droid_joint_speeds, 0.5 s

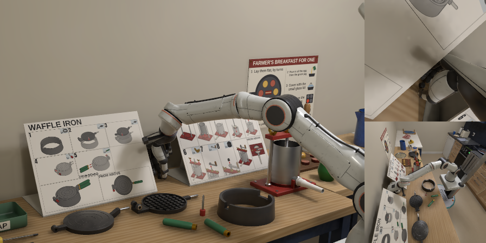R joints -17 52 54 -48 52 22, 877 159 27, 1 -23 -97, 100 -7 3, 32, tips 21 40 177, 34 93 178, 9 93 178, -14 57 94, -31 56 85. Torso joints 445. Base. Camera -680 1251 691, 77 -59 -24, -60 -80 4

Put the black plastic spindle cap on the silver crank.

[0.00, 0.00, 0.00, 0.00, -0.01, 0.00, 0.84, 0.000, 0.012, 0.001, 0.001, -0.012, 0.000, 0.000, -0.011, -0.001, 0.000, 0.000, 0.000, 0.000, 0.000, 0.000, 0.000, 0.000, 0.000, 0.000]
